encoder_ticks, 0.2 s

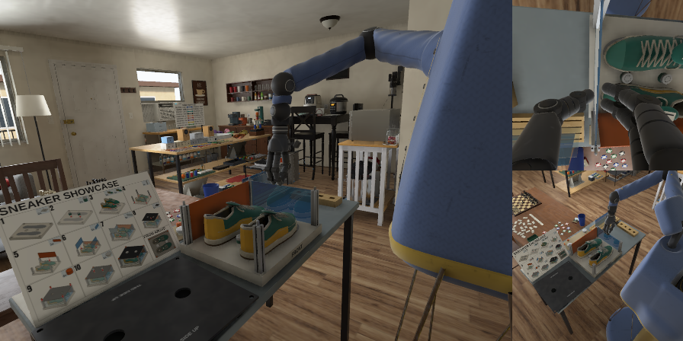R joints 115 45 -124 118 -64 9 68, 674 -243 190, 0 8 -100, -4 100 8, 11, tips 0 -17 177, 15 16 178, -15 16 178. Torso joints 740. Base. Camera 54 610 476, 64 -74 -23, -76 -65 -4
3356,2557,634,3389,1323,2155,2816,11,0,-17,177,15,16,178,-15,16,178,740,0,0,2048

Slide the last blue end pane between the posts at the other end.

3370,2560,631,3359,1313,2176,2862,11,0,-17,177,15,17,178,-15,16,178,740,0,0,2048
